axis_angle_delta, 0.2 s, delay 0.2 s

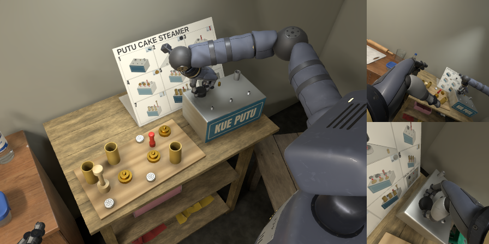R 547 -370 137, 0 -1 -100, -25 -97 1, 33, tips 9 22 124, 25 70 125, 7 72 125, -10 43 56, -22 42 51. L 351 292 401, 22 -92 -32, -97 -18 -15, 96, tips 15 12 123, 21 -106 124, 4 -106 125, -13 -107 122, -28 -104 102. Camera 133 315 859, 38 -54 -75, -80 -59 2

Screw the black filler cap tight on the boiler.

right position: -0.3 0.0 0.1; rotation: 0.86 0.52 -0.02 0.6; gripper: 4.3; thumb: 0.3 -0.7 0.0; index: 0.0 0.7 0.0; middle: 0.0 0.6 0.0; ring: 0.0 -0.1 0.0; little: 0.0 0.0 0.0
left position: -0.1 0.0 0.0; rotation: -0.06 -0.60 0.80 0.1
